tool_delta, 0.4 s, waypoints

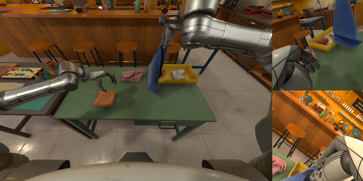R 145 203 473, 0 97 26, -1 -26 97, 0, tips 17 40 135, 25 56 136, 7 56 137, -11 51 132. L -171 444 406, 38 92 -10, -57 15 -81, 69, tips 12 -8 134, 25 -93 135, 7 -93 135, -11 -94 131. Base. Head 0 50. Camera 1415, 0 77 64, 100 0 0

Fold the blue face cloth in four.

R506501497499499501500t503522492i497487495m499493496r500501500 L500500499500500499501t500500500i500500500m500500500r500500500 B500500500
